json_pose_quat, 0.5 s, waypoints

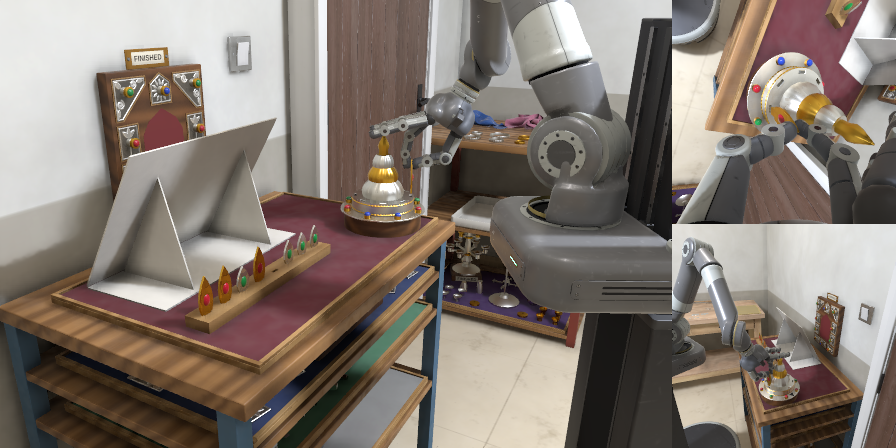R 241 -453 162, 49 -3 -87, 87 -6 49, 0, tips 0 4 168, 30 126 155, 0 22 181, -30 127 155. Base. Camera 409 871 486, 2 -94 -34, -100 -2 0
{"arm": {"position": [0.241, -0.453, 0.162], "rotation": [0.186, 0.705, 0.661, 0.175], "gripper": 0.000, "thumb": [0.000, 0.004, 0.168], "index": [0.030, 0.126, 0.155], "middle": [0.000, 0.022, 0.181], "ring": [-0.030, 0.127, 0.155]}, "base": [0.000, 0.000, 0.000]}

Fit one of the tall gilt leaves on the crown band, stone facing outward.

{"arm": {"position": [0.240, -0.454, 0.149], "rotation": [0.188, 0.704, 0.661, 0.179], "thumb": [0.000, 0.007, 0.167], "middle": [0.000, 0.006, 0.174]}}
